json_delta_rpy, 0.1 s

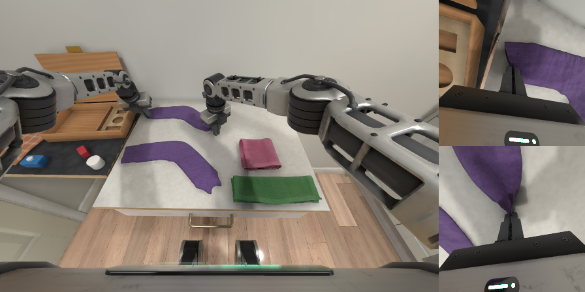R 545 13 120, 0 0 -100, 67 -74 0, 3. L 653 337 124, 29 -3 -96, 12 -99 7, 4. Base. Head 0 52. Camera 115 0 572, 62 0 -79, 0 -100 0

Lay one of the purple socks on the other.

{"right": {"grip": 0.05}, "left": {"grip": 0.05}}
